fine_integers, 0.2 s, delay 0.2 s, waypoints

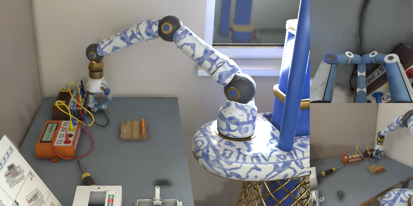R 530 -349 14, 0 0 -100, 99 -15 0, 0, tips 0 -8 134, 7 4 134, -7 4 135. Base. Camera 690 1273 833, -22 -87 -44, -97 24 1
53032,-34910,1402,23865,20424,45,1,0,-799,13418,725,376,13399,-651,441,13464,0,0,0

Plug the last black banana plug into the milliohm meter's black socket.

52989,-33668,1473,23841,20381,46,0,0,147,12722,-503,-246,12516,538,-277,12469,-14,15,0
